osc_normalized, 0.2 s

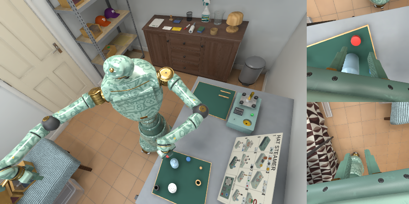R 461 -645 277, 0 -1 -100, -57 -82 0, 32. L 462 118 91, 0 0 -100, -45 89 0, 49. Base. Camera 721 163 1072, -58 -5 -81, 18 96 -19

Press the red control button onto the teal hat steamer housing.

[0.000, 0.000, 0.000, 0.000, 0.000, 0.000, 0.42, -0.001, -0.057, -0.117, 0.003, 0.003, 0.016, 0.11, 0.000, 0.000, 0.000]
